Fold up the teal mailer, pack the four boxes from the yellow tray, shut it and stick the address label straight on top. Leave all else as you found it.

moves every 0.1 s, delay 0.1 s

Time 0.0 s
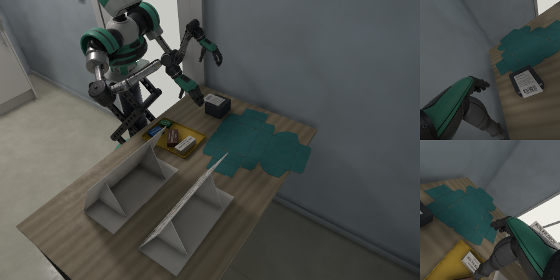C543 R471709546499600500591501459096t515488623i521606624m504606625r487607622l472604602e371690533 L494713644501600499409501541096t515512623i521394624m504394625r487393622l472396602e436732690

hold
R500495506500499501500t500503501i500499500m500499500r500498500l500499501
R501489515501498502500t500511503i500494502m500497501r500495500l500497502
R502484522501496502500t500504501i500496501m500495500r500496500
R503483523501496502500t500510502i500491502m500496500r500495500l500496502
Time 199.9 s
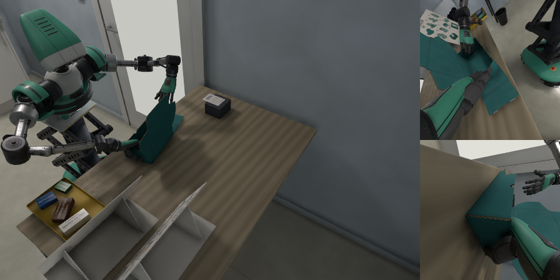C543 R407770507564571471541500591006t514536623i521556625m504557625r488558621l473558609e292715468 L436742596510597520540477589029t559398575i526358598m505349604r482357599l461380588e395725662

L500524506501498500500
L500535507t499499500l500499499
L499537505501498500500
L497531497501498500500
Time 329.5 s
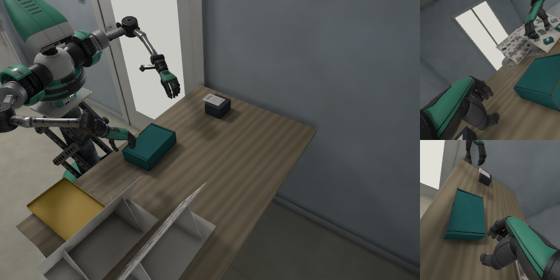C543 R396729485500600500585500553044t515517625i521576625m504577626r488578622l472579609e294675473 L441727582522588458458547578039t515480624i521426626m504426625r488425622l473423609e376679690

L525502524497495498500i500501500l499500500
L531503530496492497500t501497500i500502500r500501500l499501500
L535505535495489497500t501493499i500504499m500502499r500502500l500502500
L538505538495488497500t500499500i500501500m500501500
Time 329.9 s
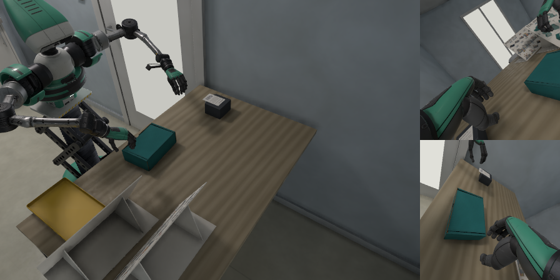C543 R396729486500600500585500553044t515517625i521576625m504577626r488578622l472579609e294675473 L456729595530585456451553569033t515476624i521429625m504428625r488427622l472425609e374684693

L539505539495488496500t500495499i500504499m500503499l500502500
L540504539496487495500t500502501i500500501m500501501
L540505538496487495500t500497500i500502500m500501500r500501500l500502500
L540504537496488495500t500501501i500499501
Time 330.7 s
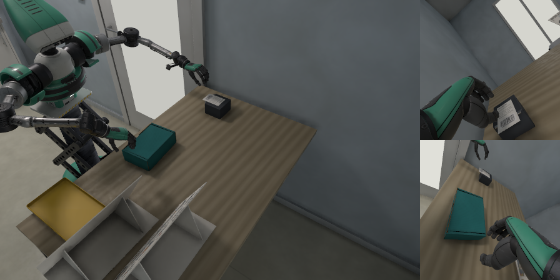C543 R396729486500600500585500553044t515517625i521576625m504577626r488578622l472579609e294675473 L483732620550576458440565547032t515476625i521430626m504429625r488429622l473427609e374696693

L499499499
hold
hold
L499507499498500497500
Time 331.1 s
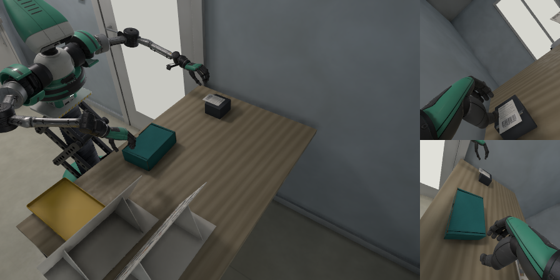C543 R396729485500600500585500553044t515517625i521576625m504577626r488578622l472579609e294675473 L483731620550576459440565547032t515477624i521430626m504429625r488429622l473427609e374696693

L499515499497500495500
L499523500496500495500
L500522500495500494500
L499524501495500493500
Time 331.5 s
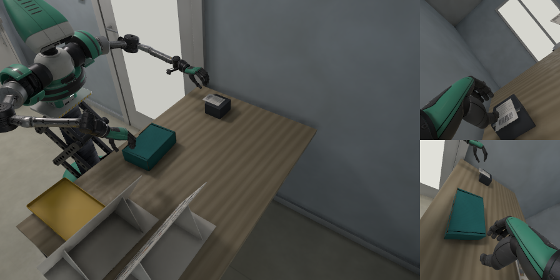C543 R396729485500600500585500553044t515517625i521576625m504577626r488578622l472579609e294675473 L483738619555570454445571544033t515477624i521429626m504429625r488429622l473427609e371710691

L500525502495500493500
L500524501494500493500
L500524500494499493500e490537478
L500520501496499494500
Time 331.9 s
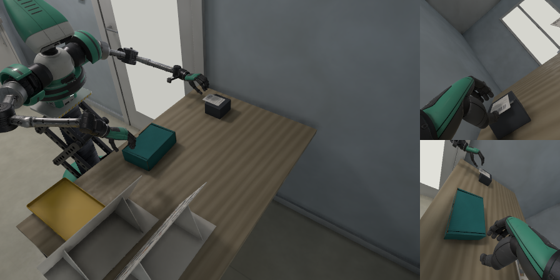C543 R396729486500600500585500553044t515517625i521576625m504577626r488578622l472579609e294675473 L483748620561561450452579537033t515477624i521429626m504429625r488429622l473427609e366728684

L500510500
hold
hold
hold
hold
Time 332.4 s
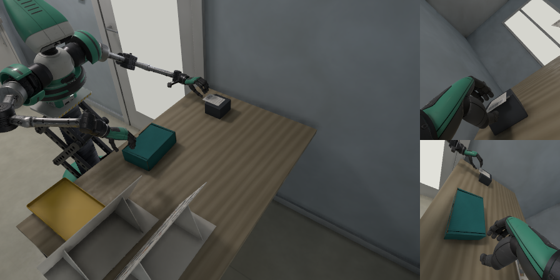C543 R396729485500600500585500553044t515517625i521576625m504577626r488578622l472579609e294675474 L483751620563558449454581536033t515477624i521429626m504429625r488429622l473427609e365731681

L503504499499498500500
L506508498499496499500
L508508496500496499500
L508505495501497499500
L508502494500498500500
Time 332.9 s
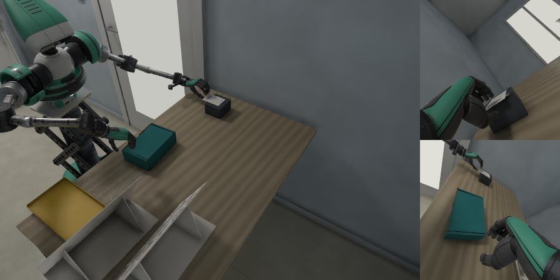C543 R396729485500600500585500553044t515517625i521576625m504577626r488578622l472579609e294675474 L486753619566557451454582534033t515477624i521429626m504429625r488429622l473427609e366734677

L508501494
hold
L502500499
hold
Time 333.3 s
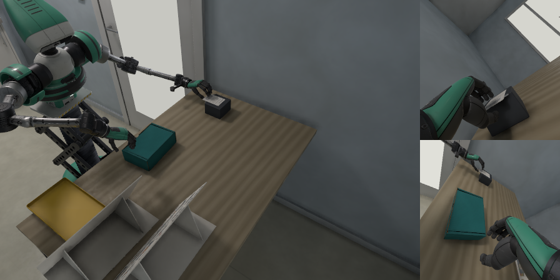C543 R396729485500600500585500553044t515517625i521576625m504577626r488578622l472579609e294675474 L488754617567557452453582533033t515477624i521429626m504429625r488429622l473427609e368734674

Lt500495500i500506500m500504500r500506500l500505500
hold
Lt500495500i500506500m500504500r500506500l500505500
Lt500496500i500506500m500504500r500506500l500505500
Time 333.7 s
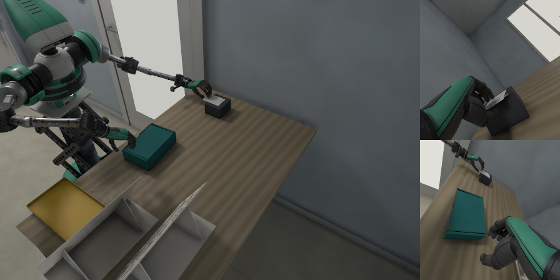C543 R396729485500600500585500553044t515517625i521576625m504577626r488578622l472579609e294675474 L488754617567557452453582533022t515472624i521436626m504434625r488435622l473433609e368734674

Lt500496500i500506500m500504500r500506500l500505500
Lt500496500i500506500m500504500r500506499l500505500
Lt500496500i500506500m500504500r500506499l500505500
Lt500496500i500506500m500504500r500506500l500505500
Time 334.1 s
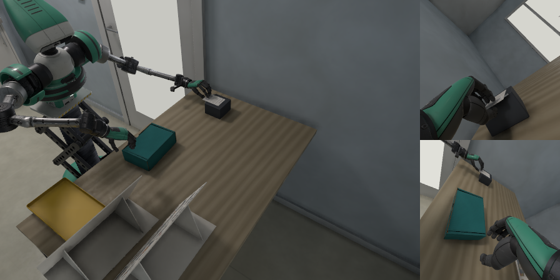C543 R396729485500600500585500553044t515517625i521576625m504577626r488578622l472579609e294675474 L488754617567557452453582533012t515467624i521442626m504438625r488442621l473438609e368734674

Lt500495500i500507499m500504500l500505500
Lt500495500m500504500r500505500l500505500
Lt500495500i500502499m500504500l500506500
Lt500500499m500505500
